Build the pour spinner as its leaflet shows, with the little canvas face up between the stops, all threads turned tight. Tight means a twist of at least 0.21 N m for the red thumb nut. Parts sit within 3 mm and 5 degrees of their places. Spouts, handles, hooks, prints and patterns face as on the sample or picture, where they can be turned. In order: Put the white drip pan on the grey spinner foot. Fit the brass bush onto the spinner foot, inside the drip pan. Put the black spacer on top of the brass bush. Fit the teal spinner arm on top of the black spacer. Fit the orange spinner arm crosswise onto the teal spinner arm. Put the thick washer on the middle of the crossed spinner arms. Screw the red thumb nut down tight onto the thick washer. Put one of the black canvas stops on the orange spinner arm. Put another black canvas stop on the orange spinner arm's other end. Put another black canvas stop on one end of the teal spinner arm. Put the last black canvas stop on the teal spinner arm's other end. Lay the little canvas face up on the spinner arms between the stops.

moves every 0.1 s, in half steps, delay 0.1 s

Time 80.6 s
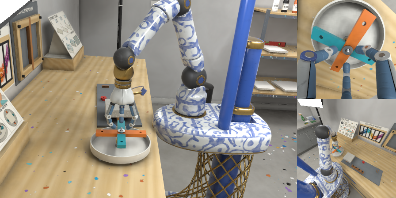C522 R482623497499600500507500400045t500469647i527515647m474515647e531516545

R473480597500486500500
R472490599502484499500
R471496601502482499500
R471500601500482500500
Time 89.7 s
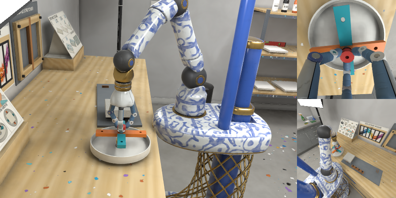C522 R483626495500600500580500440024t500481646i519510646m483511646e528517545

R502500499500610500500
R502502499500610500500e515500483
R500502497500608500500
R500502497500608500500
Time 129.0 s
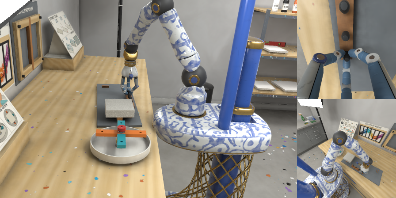C522 R484640622500600500407500538009t500488646i511507646m488507646e517521573

hold
hold
R500488500
R502476499
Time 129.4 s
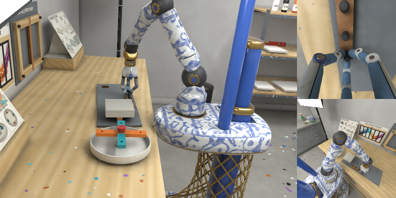C522 R484640622500600500407500538009t500489646i511507646m489507646e517521573

R502462490
R502452477500498500500
R508448447
R513452417
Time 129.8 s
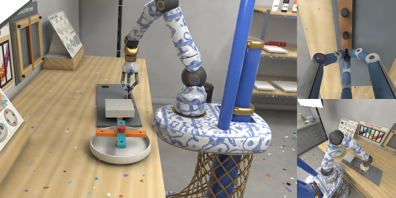C522 R484632620500600500407500537009t500489646i511507646m489507646e523518570

R515464401
R514474396
R515478395
R517482394
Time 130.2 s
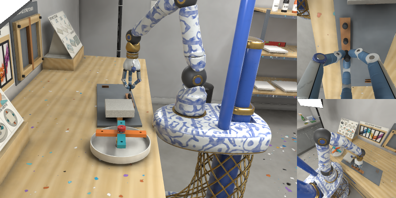C522 R487624599499600500407499537009t500489646i511507646m489507646e541511564

R517488394499500498500
R516490392
R516492392499500498500
R517492391
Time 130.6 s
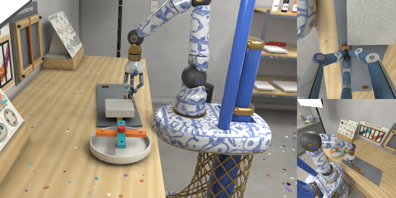C522 R490621576500600501407499537009t500489646i511507646m489507646e555509566

R518494392
R517496394
R516498392t500525484
R514500391
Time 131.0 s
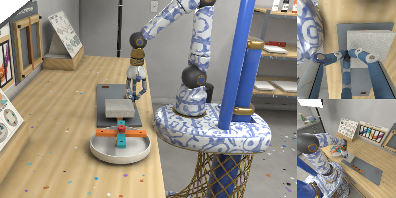C522 R494619552500600501407499537009t500489646i511507646m489507646e559509565

R516500389
R516502389
R517502391
R517504391
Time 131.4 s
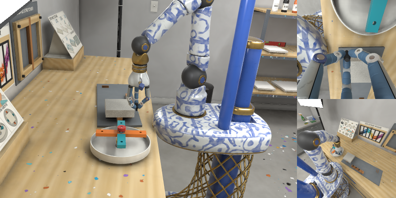C522 R497619528500600501407499537009t500489646i511507646m489507646e555509560

R517506391499500498500
R514508393
R512512413
R511512440
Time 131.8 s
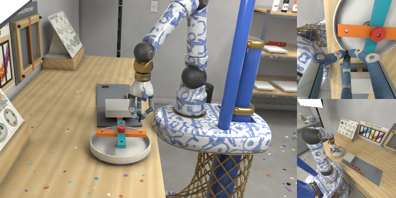C522 R500620504500600502407499537009t500489646i511507646m489507646e547511551

R505508468
hold
hold
hold
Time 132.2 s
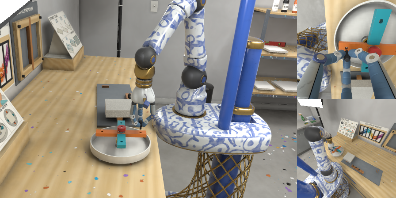C522 R501622496500600501407500537009t500489646i511507646m489507646e544512546

R502502499497500503500
R502504499494500505500
R503506500
R500506500
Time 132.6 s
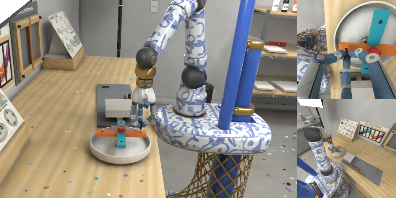C522 R502623496498600498407499537009t500489646i511507646m489507646e545512547

R500508500
R500508500t500524484i467481471m532482472
R500510500
R500514500
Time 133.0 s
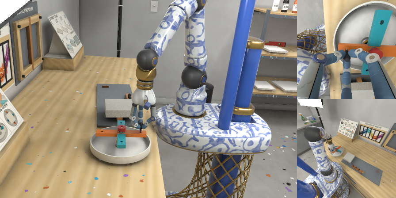C522 R502624496498600498407499537009t500489646i511507646m489507646e545512546

hold
hold
hold
R500506500
R500510500
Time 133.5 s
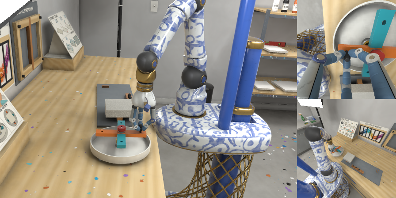C522 R502626496498600498407499537009t500489646i511507646m489507646e544512545

R500512500
R500514500
R500516500
R500516500
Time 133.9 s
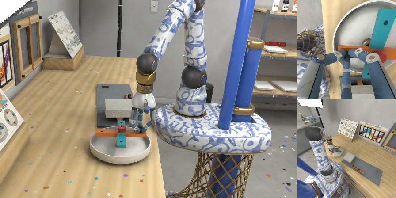C522 R502628496498600498407499537009t500489646i511507646m489507646e543512544

R500512500
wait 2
R500504500
R500500500t500519489i474485481m525486482
R500500500t500507497i490494495m509495495
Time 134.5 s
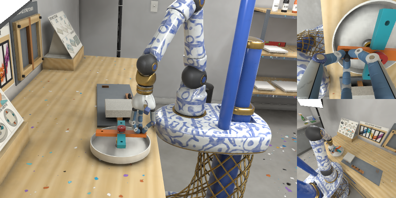C522 R502629496498600498407499537009t500489646i511506646m489507645e543513544

Rt500499500i500500501m500500501
Rt500499500i501500500m499500500
Rt500498499i501501499m499501499
Rt500498499i501501499m499501499
Rt500494500i505503500m496503500
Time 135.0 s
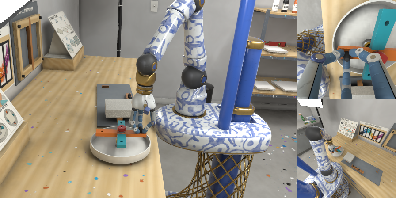C522 R502629496498600498407499537014t500486646i513508646m486508646e543513544

Rt500493501i506504500m493504501
Ri505503500m494503501
Rm497501500
R500496500t500498500
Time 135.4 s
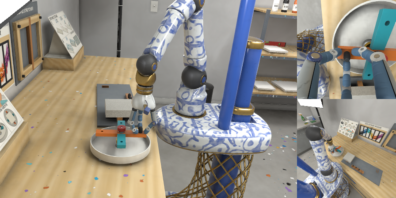C522 R502629496498600498407499537027t500480646i519511646m481511646e543513544

R500476500t500498500
R499458506t500498500i501500500
R497454525
R492462550
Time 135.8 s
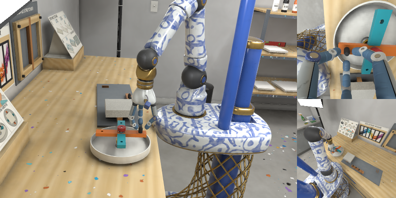C522 R502621498498600498407499537029t500477647i520511646m481511646e547511549

R488476577
R486486597503500500500
R483492603
R485498605
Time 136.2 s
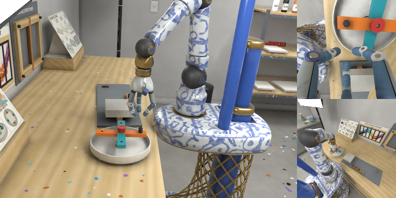C522 R499618515498600498407499537029t500477647i520511646m481511646e553510557

R486502607502500499500
R484506608e517500530
R483508606
R483508606
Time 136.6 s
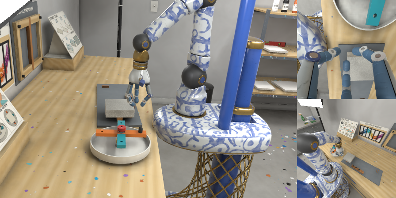C522 R496618538498600497407500537029t500477647i520511646m481511646e559509564

R485510605504500499500
R483510603
R482512605
R483514606
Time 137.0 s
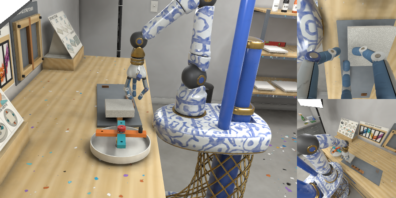C522 R493620562499600498407500537029t500477647i520511646m481511646e559509567

R483516606
R482518605
R483520606
R483522606503500497500
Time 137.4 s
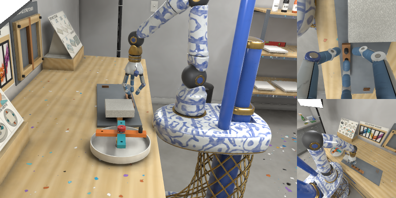C522 R490624585499600498407500537029t500477647i520511646m481511646e551510565

R483526603
R484532598
R488534577
R490532552
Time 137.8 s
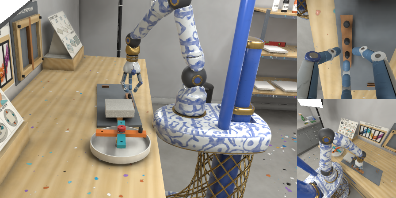C522 R487630606501600499407501537029t500477647i520511646m481511646e533513564

R495518525
R499506508
hold
hold
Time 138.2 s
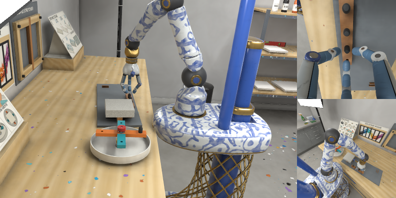C522 R486633611501600500407501537029t500477647i520511646m481511646e526516566

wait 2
R499502498
R499506498
R500508497
R500508497500502500500
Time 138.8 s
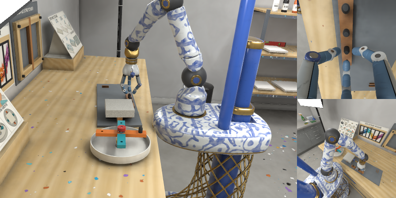C522 R486634611500600500407500537029t500477647i520511646m481511646e525516566

R499510498
R500516500
R501522502
R501522502
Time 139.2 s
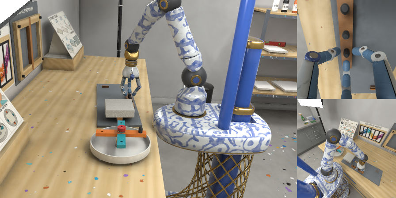C522 R486637611501600500407501538029t500477647i520511646m481511646e523517566

R500514500
hold
R500500500
Rt500503500i498499500m501499500
Rt500505500i496498500m503498500
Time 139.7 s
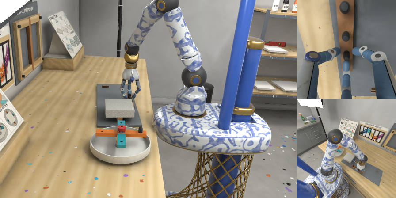C522 R486640611500600500407500538029t500477647i520511646m481511646e521518567

hold
Rt500505500i496498500m503498500
Rt500505500i496498500m503498500
Rt500505500i496498500m503498500
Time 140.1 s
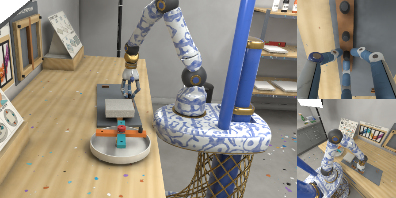C522 R486640611500600500407500538020t500483647i516509646m484509646e521518567

Rt500505500i496498500m503498500
Rt500505500i496498500m504498500
Rt500500499i500499500m501500500
Rt500510494i487492492m512493493
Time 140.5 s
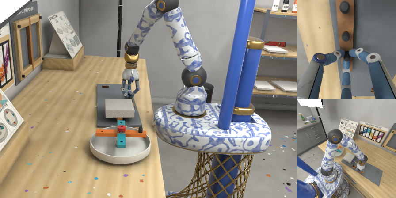C522 R486640611500600500407500538013t500487647i513508647m486508647e521518567

Rt500520488i475485482m524486483
Rt500527482i467481472m532482473
Rt500525483
Ri469483474
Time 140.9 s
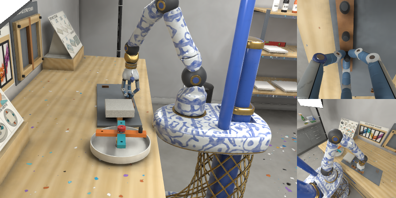C522 R486640611500600500407500538009t500490645i511506646m488507645e521518567

Rt500524484m531483475
hold
hold
R500490500
R500476500
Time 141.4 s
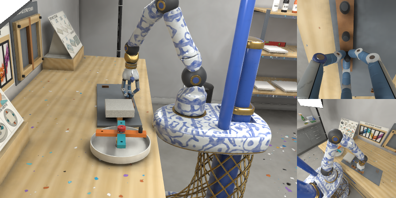C522 R486640611500600500407500538009t500490645i511507646m488507645e521518567

R499464493
R496454483
R492450455
R488454425
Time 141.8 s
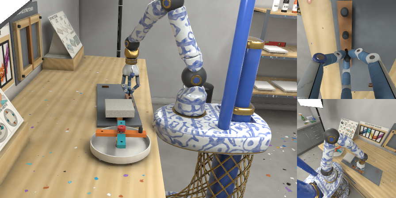C522 R486632609500600500407500538009t500490645i511507646m488507645e527515565

R485462409
R483470403
R485478402
R484484400
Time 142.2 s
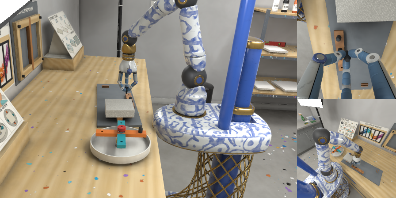C522 R482624590500600500407500538009t500490645i511507646m488507645e540511562

R484488400
R484490400
R484490397t500523485i468483473m531482474
R484492397
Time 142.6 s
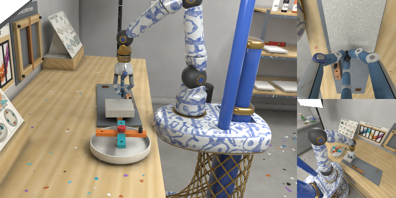C522 R478621568500600500407500538009t500490645i511507646m488507645e544510559

R484496400
R482496399
R482498399
R485498399e482510455
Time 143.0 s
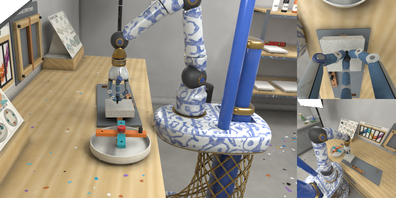C522 R474619545500600500407500538009t500490645i510507645m487506645e541511554

R484500400m533484474
R482502399
R482504399
R484504397
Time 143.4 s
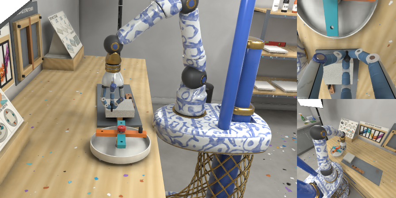C522 R470619522500600500407500538009t500490645i510507645m487506645e537514544

R484506400
R483508406
R486510422
R490510446
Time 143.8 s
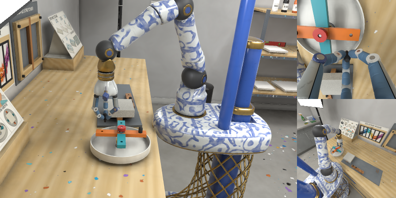C522 R467620500500600500407500538009t500490645i510507645m487506645e531520532

R495506475
hold
Rt500522486i470481474m533485474
hold
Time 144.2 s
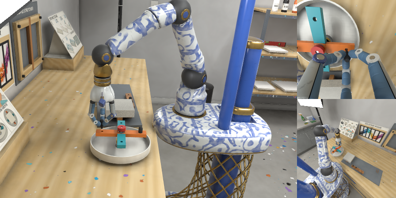C522 R465622493500600500407500538009t500490645i510507645m487506645e529522528

hold
hold
R500504500
R501508502
